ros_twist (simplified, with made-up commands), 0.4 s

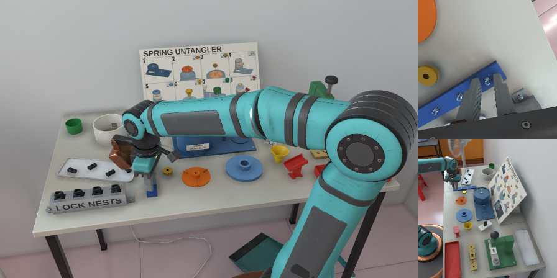R 426 233 31, 0 0 -100, -85 53 0, 19. Base. Camera -351 371 771, 74 -30 -60, -38 -93 0

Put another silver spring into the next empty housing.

twist: {linear: {x: 0.001, y: -0.001, z: 0.000}, angular: {x: 0.00, y: 0.00, z: 0.00}}
gripper: {position: 0.016}
cmd_vel: {linear: {x: 0.000, y: 0.000}, angular: {z: 0.000}}
